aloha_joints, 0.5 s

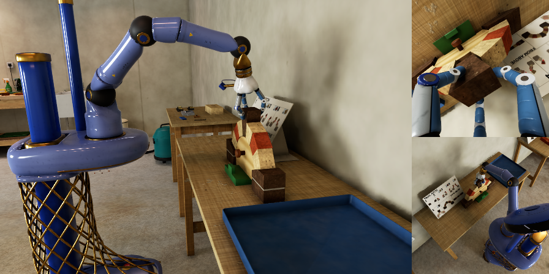R joints 50 47 52 75 -23 62 -34, 625 -141 261, 22 22 -95, 83 47 30, 57, tips 0 -39 146, 29 15 145, -34 18 146. Torso joints 584. Base. Camera 253 -1242 453, 17 96 -24, 98 -18 -3
[0.880, 0.818, 0.902, 1.317, -0.394, 1.077, -0.594, 0.40, 0.000, -0.039, 0.146, 0.029, 0.015, 0.145, -0.034, 0.018, 0.146, 0.584, 0.000, 0.000, 0.000]

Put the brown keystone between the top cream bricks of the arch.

[0.870, 0.824, 0.886, 1.333, -0.403, 1.053, -0.579, 0.29, -0.001, -0.014, 0.138, 0.015, 0.009, 0.141, -0.006, -0.004, 0.131, 0.584, 0.000, 0.000, 0.000]
